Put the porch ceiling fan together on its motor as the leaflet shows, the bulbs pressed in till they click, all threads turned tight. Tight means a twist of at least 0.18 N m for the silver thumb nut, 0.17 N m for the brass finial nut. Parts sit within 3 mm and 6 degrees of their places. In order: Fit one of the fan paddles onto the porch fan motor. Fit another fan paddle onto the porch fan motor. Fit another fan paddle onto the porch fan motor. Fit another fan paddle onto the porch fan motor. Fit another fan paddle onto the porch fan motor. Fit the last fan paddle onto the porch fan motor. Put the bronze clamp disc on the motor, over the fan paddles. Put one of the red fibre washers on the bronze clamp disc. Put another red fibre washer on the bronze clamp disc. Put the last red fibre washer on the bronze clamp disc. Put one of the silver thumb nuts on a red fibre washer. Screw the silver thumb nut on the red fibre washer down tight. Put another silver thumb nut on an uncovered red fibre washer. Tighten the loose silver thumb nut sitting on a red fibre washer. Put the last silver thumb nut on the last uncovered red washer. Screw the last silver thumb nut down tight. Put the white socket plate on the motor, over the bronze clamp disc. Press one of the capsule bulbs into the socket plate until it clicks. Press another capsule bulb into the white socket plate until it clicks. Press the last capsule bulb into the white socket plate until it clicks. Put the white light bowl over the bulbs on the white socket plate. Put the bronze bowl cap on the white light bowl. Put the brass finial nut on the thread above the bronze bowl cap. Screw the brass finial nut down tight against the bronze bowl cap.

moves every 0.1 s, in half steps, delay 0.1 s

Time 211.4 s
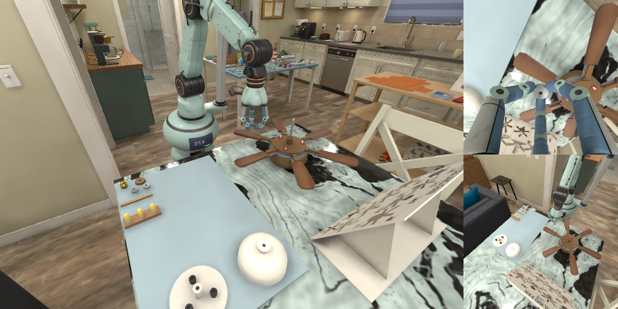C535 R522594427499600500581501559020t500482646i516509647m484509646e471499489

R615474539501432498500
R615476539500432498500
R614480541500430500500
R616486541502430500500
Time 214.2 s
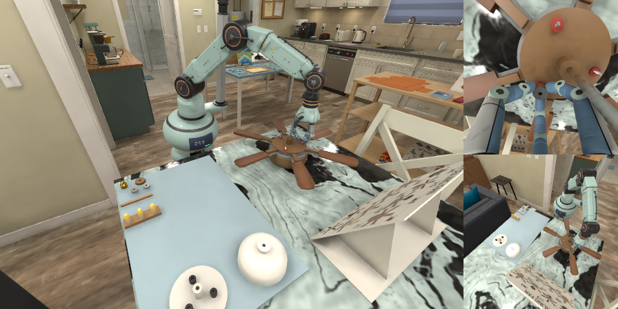C535 R578621446500600500477500597020t500481646i515509645m483508646e507524483

R500504498
hold
hold
R500502500500502506500
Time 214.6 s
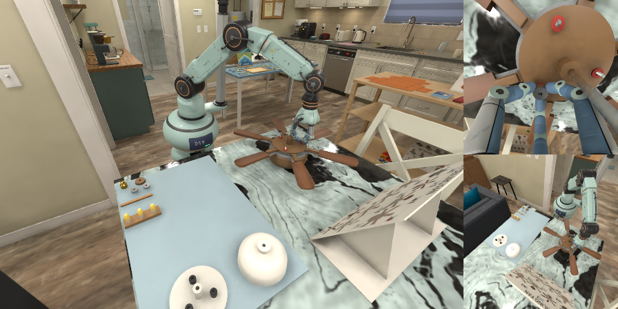C535 R578622446500600500477500597020t500482646i515510645m483509646e507525483

R500502500501506512500
R502502500500514515500
R502504500498526515500
R502504500495554514500
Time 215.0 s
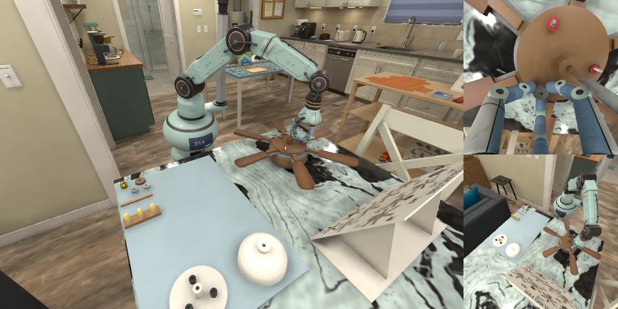C535 R578622446492600500485499599020t500482646i516509645m484509646e510528483

R502504500491580513500
R500504500487598507500
R498504500484606504500
R498502500484610502500
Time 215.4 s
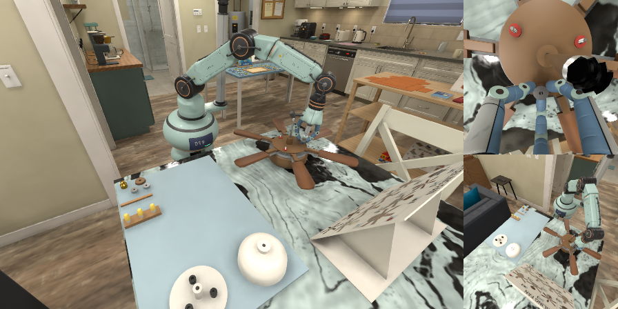C535 R578622446485599500545507589020t500482646i517509646m485510645e514532482

R498502500484610500500
R498502500484610500500
R498502500485610500500t499507497i489495495m508493496
R498502500485610500500
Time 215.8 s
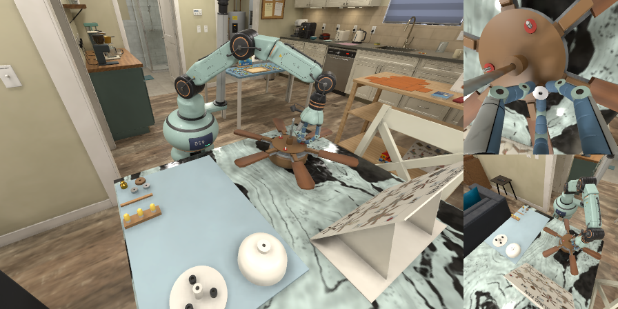C535 R578622446485599499596515525020t500481646i516508645m485510645e514533482

R498502500484610500500
R498502500484610500500
R498502500484612500500i490496496m509494496
R498502499484612500500
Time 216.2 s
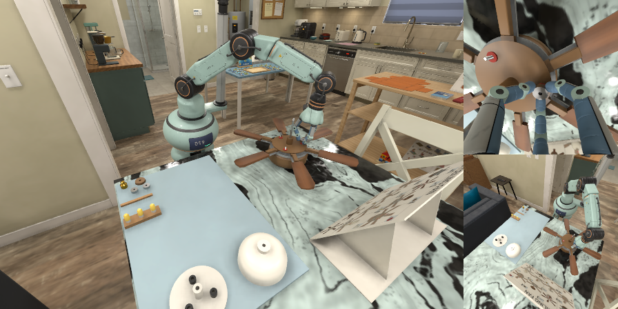C535 R578622446485599500582512444020t500481646i516509645m484509646e514533482

R498502500484610500500
R498502500484612500500
R498502500485610500500t499507497i491496497m510493495
R498502499484610500500
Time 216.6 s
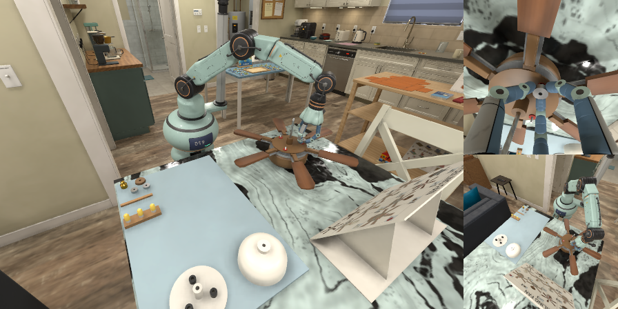C535 R578622446485599500513502401020t500482646i515509645m484509646e514533482

R498502499484612500500
R500502500484612500500
R500502500484610500500
R498502500484610500500
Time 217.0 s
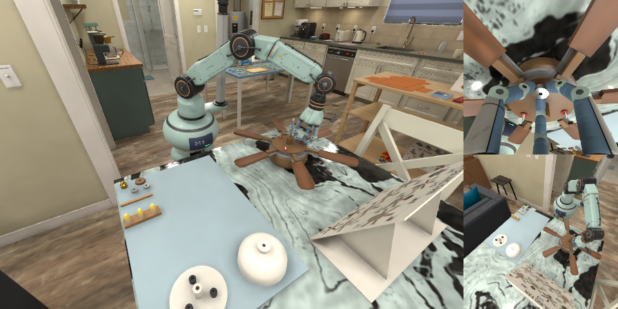C535 R578622446485599500435490424020t500482645i516509646m484509646e514533482

R498502500484610500500
R500502500484612500500t499507498i490495496m511493494
R500502500486604502500
R498502499490564501500
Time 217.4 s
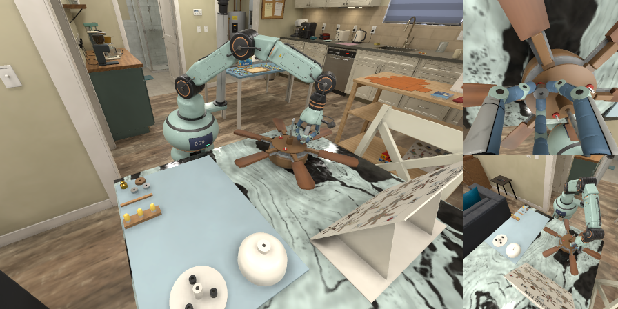C535 R578622446485599500401485497020t500482645i516509646m484509646e514533482

R498502499496524501500
hold
hold
R498504500t500503499i495498498m506496498
R498504500500498502500t500499500i500500501m501500500
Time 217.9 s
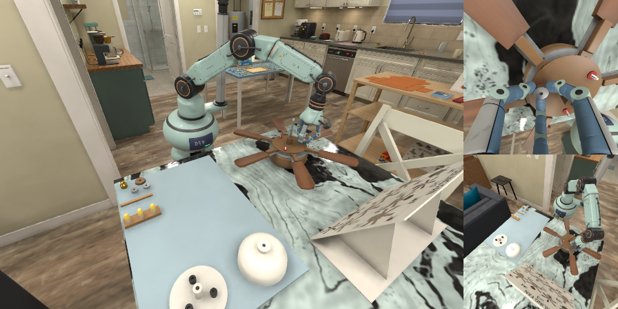C535 R578622446485599500403485517020t500482646i516509646m484509646e514533482

R500502500500494502500t500498500i502501500m498501500
R500502500503484503500t500496500i504502500m496502500
R500500500510448506500t500496500m496502500
R500498500516412506500i503502500m497502500
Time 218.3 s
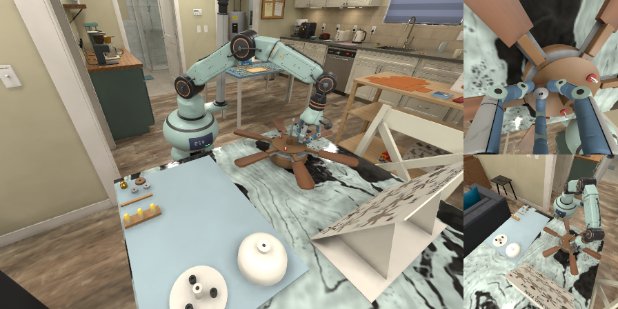C535 R578623446483598500402483505027t500478646i518511647m482510646e515534482

R500498500517398504500i502501500
R502498500519394501500t500499500i502501500m499501500
R500500500521394501500
R500500500521394501500
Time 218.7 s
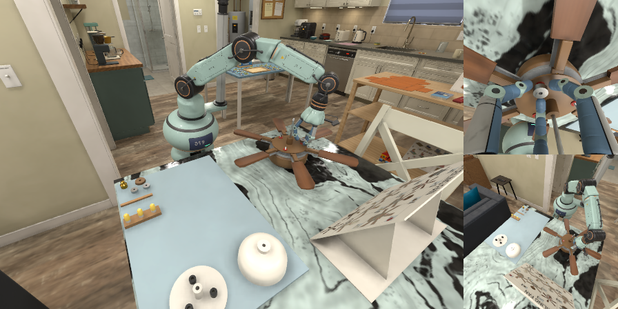C535 R578622446480598500428485433032t500476646i521512647m479512646e516535482

R500500500521394501500t500499500
R500500500521394501500m499500500
R500500500521394501500
R500500500521394501500
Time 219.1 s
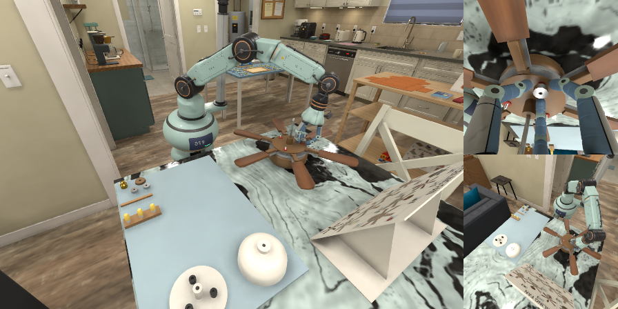C535 R578622446480598500499500400034t500475646i522512647m479512647e516536482

R500500500521394501500
R500500500521394501500
R500500500520394499500
R500500500520394499500
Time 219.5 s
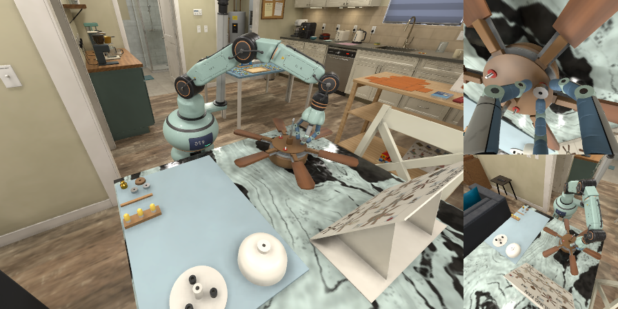C535 R578622446480598500571514431034t500475646i522512647m478512647e516536482

R500500500521394501500
R500500500521394501500
R500500500521394501500
R498500500521394501500
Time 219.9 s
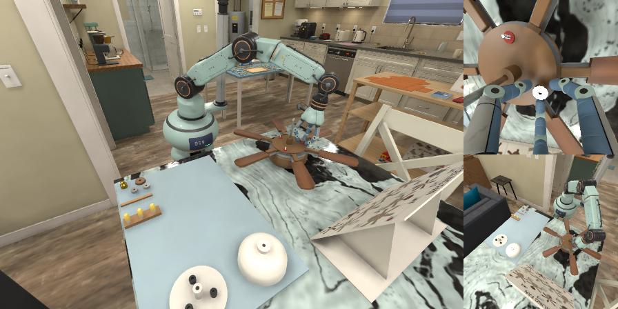C535 R578622446480598500598520506033t500476646i522512647m478512647e516535482

R498500500521394501500
R500500500521394501500
R502500500521392501500
R500502500520394499500
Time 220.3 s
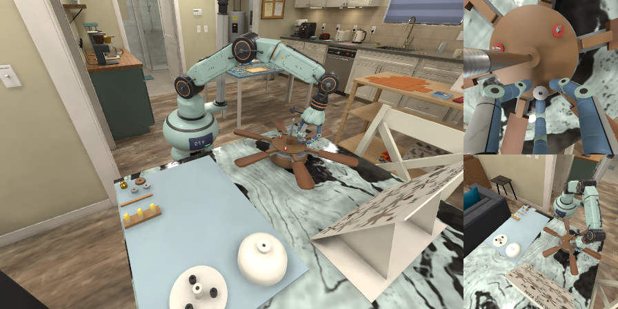C535 R578622446480598500561513578034t500475646i522512647m478512647e516536482

R500500500520396499500
R500500500521394501500
R500500500520394499500
R500502500520394497500
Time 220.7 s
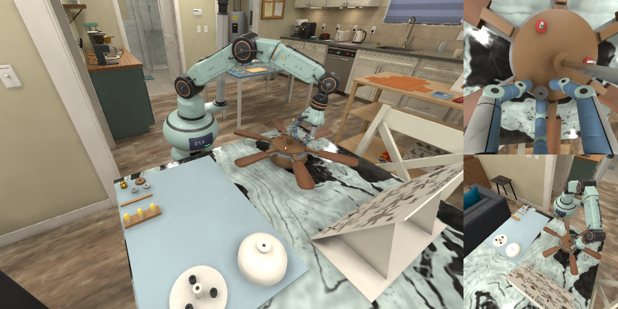C535 R578622446480598500486497599034t500475646i522512647m478512647e516536482

R498502500517394496500
R498502500517400494500
R498502500511438495500
hold
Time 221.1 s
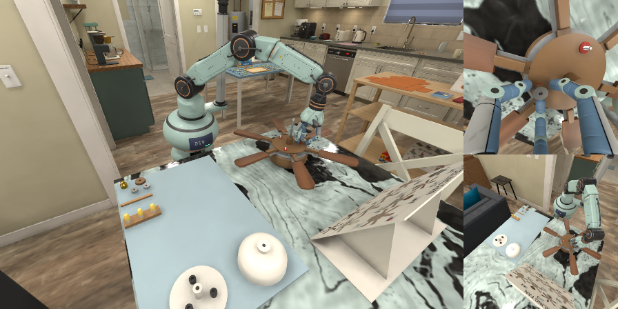C535 R578623446484599500423487562034t500475646i522512647m478512647e515534482

hold
R502500500500500500500
hold
R500500500
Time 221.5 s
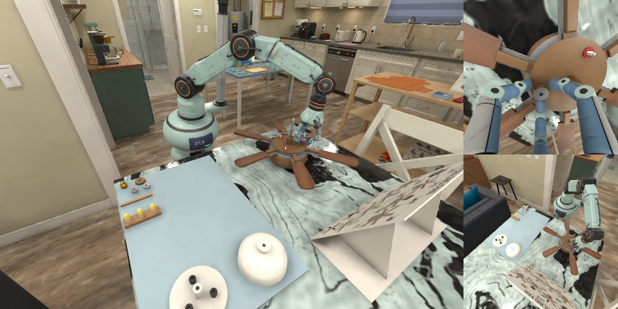C535 R578623446484599500420487559034t500475646i522512647m478512647e514533482

Rt500505500i495498500m504498500
R500500500498502500500t500510500
R500500500498506500500t500504500i495497500m504498500
R500500500498514499500t500504500i495497500m504498500
R500500500496526499500t500499500m504498500
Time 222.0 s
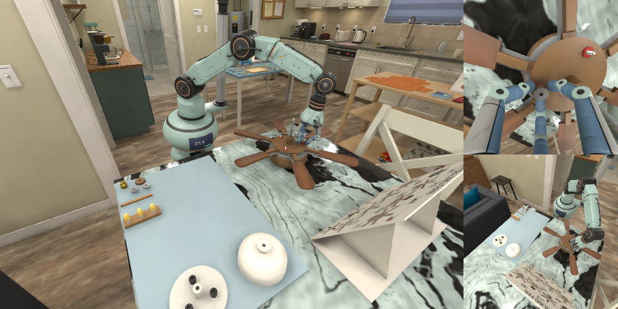C535 R578623446484599500422487561024t500481647i517510647m482510647e514533482

R500500500492552500500t500501500i499499500m501500500
R500500500490580501500t500504498i495497497m505497497
R500500500487596499500t500508496i490496494m508494495
R500500500484604500500t500510495i487495493m510492494
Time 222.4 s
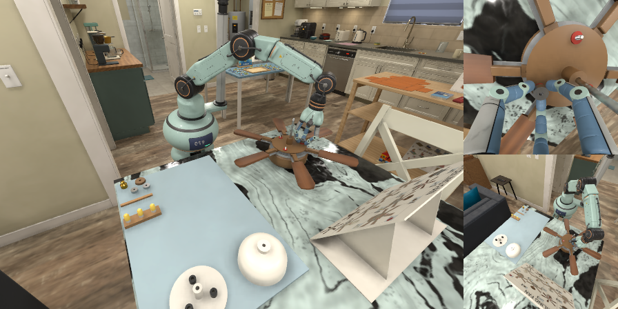C535 R578623446484599500451492587023t500480647i517508647m483511647e514533482

R500498500484606500500t500509496i488495494
R500498500484608500500
R500498498484608500500m509493496
R500498498484608500500
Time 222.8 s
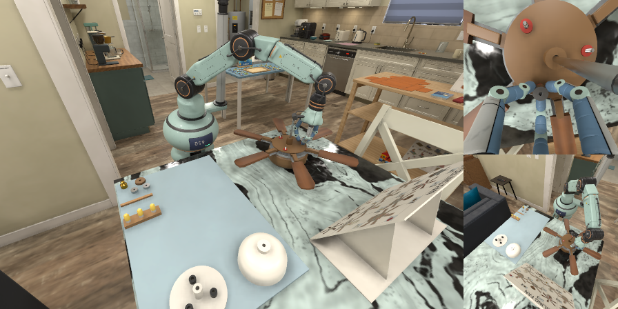C535 R578623446484599500528504596021t500481646i516508646m484510646e514533482

R500498498484606500500
R500500498484608500500
R500500498484606500500
R500498498484606500500
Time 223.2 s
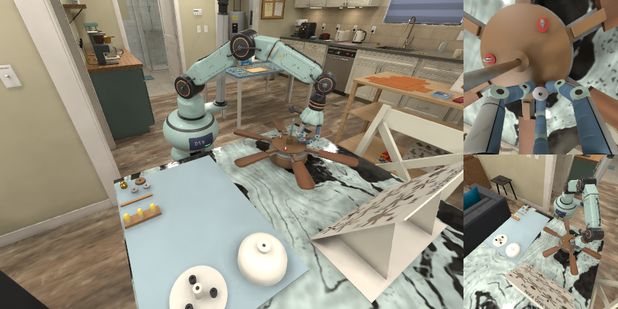C535 R578623446484599500589514543021t500482646i516508646m484510646e514533482

R500498498484606500500
R500500498484608500500i489496496m509492495
R500500498484608500500
R500498498484608500500
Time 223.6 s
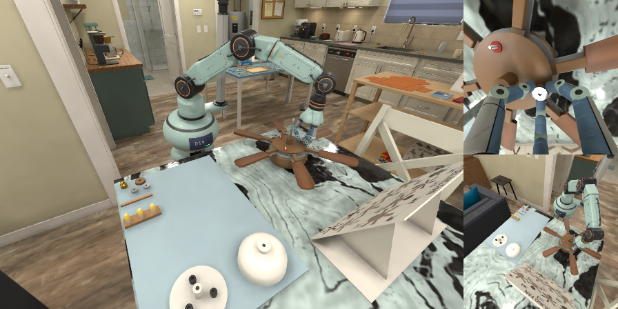C535 R578623447484599500592514463020t500481646i515508646m484509646e514533482

R498500499484608500500
R498500499484606500500
R498500499484608500500
R498500499484610500500
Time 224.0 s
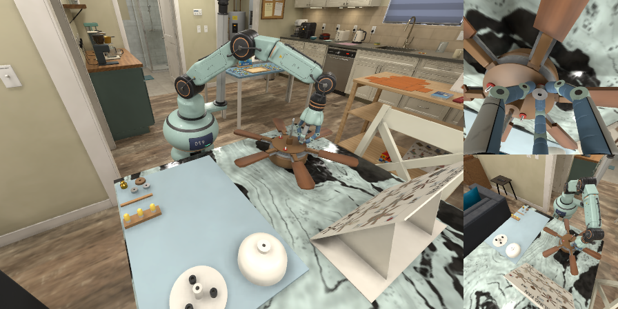C535 R578623446485599500536505407020t500481646i515509646m483509647e514533482

R498500499484608500500
R498500499484608500500i491495496
R498500500484608500500
R498500500485608500500
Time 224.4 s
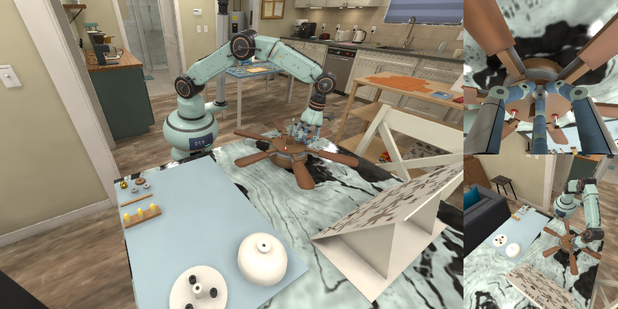C535 R578623446485599499456493410020t500482646i515509646m483508647e514533482

R498500500485608500500
R498500500484608502500m511493494
R498500500484608502500
R498500500484600500500
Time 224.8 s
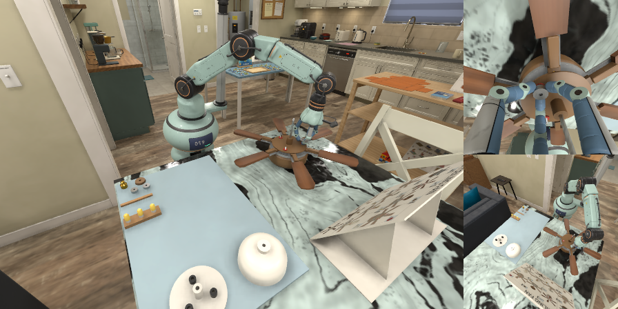C535 R578623446485599500405485473020t500482646i515509646m483509647e514533482

R498500500490562501500
R500500500498520500500
R500500500500504500500
Rt500506498i492495496m509494495
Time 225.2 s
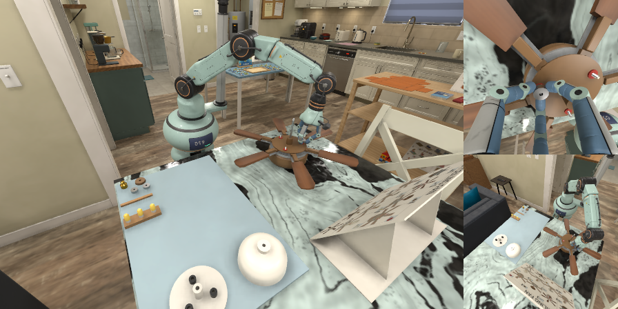C535 R578623446485599500403485521020t500482646i515509647m483509646e514533482

Rt500504499i493496497m507495496
Rt500503499i495497498m505496497
Rt500501499i498499499m502499499
R500500500500498502500t500499500i501501500m499500500
R500500500500494502500t500497500i503502500m497501500
R500500500503482503500t500496500i504502500m496502500
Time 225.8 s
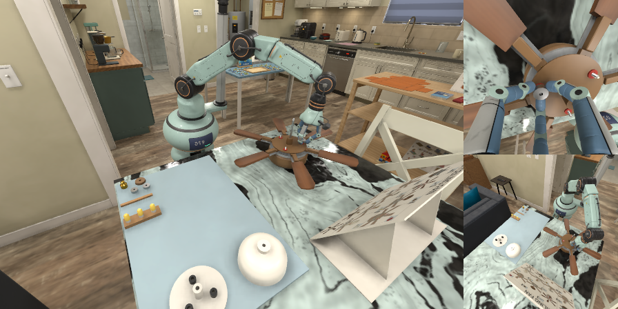C535 R578623446484599500403485521023t500481646i516509647m483510647e514533482

R500498500510448506500
R502498500516412506500i503502500m498502500
R500498500517396504500t500498501
R500498500519394501500
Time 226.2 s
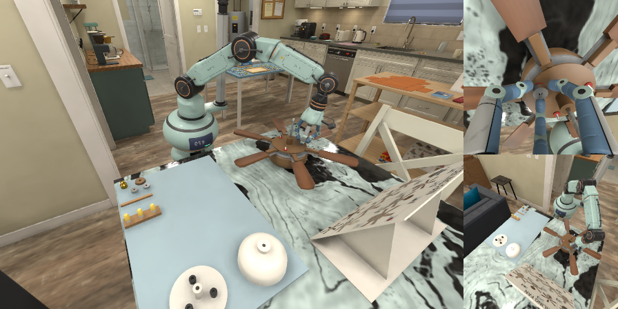C535 R578623446481598500404481482031t500477646i520511647m479511647e516535482

R500500500521394501500
R500500500521392501500i501500500
R500500500521392501500
R500500500521392501500
